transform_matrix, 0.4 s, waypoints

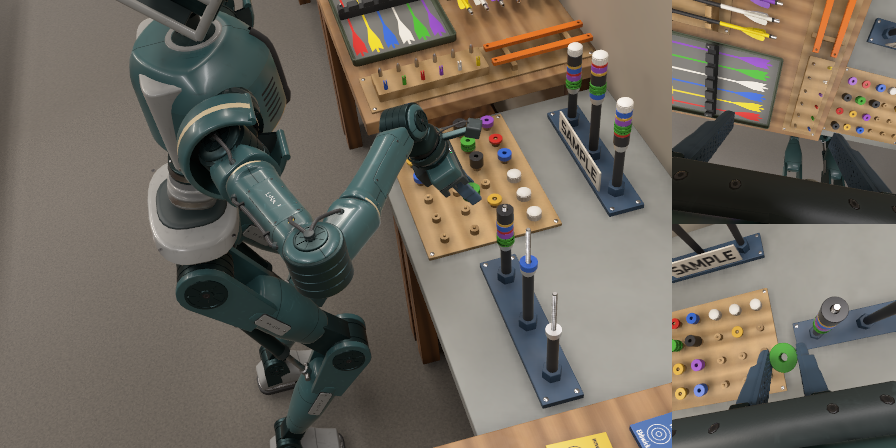R 423 -285 974, 48 1 -88, 0 -100 -1, 29. L 507 303 1176, 0 0 -100, 0 -100 0, 110. Base. Camera 139 -1327 2049, 3 70 -72, 97 -20 -16
right matrix: 0.876 0.003 0.482 0.423 -0.004 -1.000 0.012 -0.285 0.482 -0.012 -0.876 0.974; gripper: 0.029
left matrix: 1.000 0.001 0.000 0.507 0.001 -1.000 -0.001 0.303 0.000 0.001 -1.000 1.176; gripper: 0.110
base: 0.000 0.000 0.000

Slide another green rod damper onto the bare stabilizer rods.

right matrix: 0.877 0.002 0.481 0.450 -0.001 -1.000 0.007 -0.408 0.481 -0.006 -0.876 1.052; gripper: 0.026
left matrix: 1.000 0.001 0.001 0.508 0.001 -1.000 0.000 0.303 0.001 0.000 -1.000 1.176
